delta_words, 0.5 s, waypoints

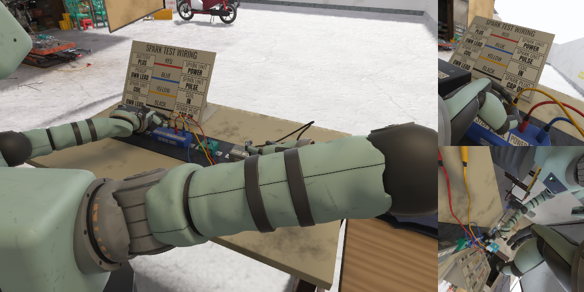R 110 391 571, -28 26 92, -96 0 -29, 36, tips 12 15 104, 18 64 105, 3 64 105. L -172 502 872, 85 48 22, 25 0 -97, 2, tips 15 -28 90, 16 -47 91, 5 -38 52. Base. Camera 572, 1 57 82, 100 -1 0

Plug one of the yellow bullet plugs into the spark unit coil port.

R right 0 open 1t499499500i500500500m500500500 L down 11 tipaway 0 close 2t501490496i502509494m500499500 B500500500
